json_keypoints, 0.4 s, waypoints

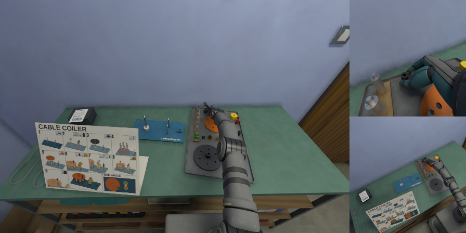R 795 -74 29, 57 48 -67, 64 -76 0, 4, tips 13 28 104, 13 52 105, 5 36 60. Base. Camera 24 157 675, 74 -1 -68, -2 -100 0
{"arm": {"points": [726.5, -132.1, 108.9, 786.8, -65.3, 28.6, 802.3, -83.7, 28.6], "thumb": [12.8, 27.8, 104.3], "index": [13.4, 52.4, 104.8], "middle": [5.2, 36.5, 60.1]}, "base": [0.0, 0.0, 0.000]}

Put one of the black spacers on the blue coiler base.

{"arm": {"points": [728.3, -132.6, 154.1, 783.9, -62.1, 73.7, 798.1, -76.2, 73.7], "thumb": [13.7, 37.8, 101.3], "index": [14.2, 42.9, 101.8], "middle": [5.2, 36.5, 56.7]}, "base": [0.2, 0.1, 0.000]}
